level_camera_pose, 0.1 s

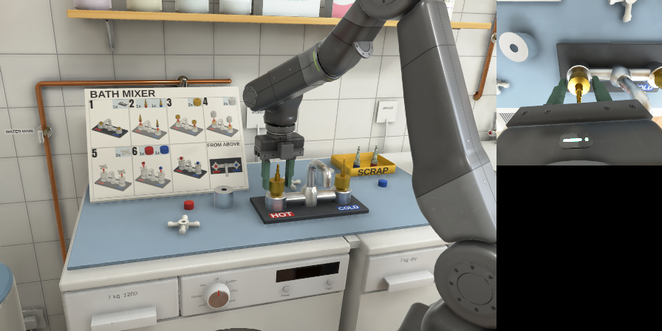R 83 386 896, 0 100 0, 94 0 35, 49. Base. Camera 471, 1 36 93, 100 -3 0
R521597474500600500594500535049 B500500500

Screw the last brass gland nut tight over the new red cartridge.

R521596474500600500594500535009
